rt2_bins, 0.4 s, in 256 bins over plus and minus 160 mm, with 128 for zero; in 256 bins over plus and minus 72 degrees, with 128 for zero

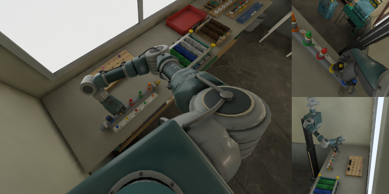R 362 -27 113, 0 1 -100, -92 -38 0, 27, tips 15 28 124, 24 70 126, 7 69 125, -10 41 66, -21 40 60. Base. Head -34 66. Camera 103 -36 753, 33 -23 -91, -57 -82 0

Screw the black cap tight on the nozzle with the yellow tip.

0 128 128 128 128 128 112 230 129 135 127 128 124 128 128 125 127 128 128 125 129 128 126 128 128 128 128 128
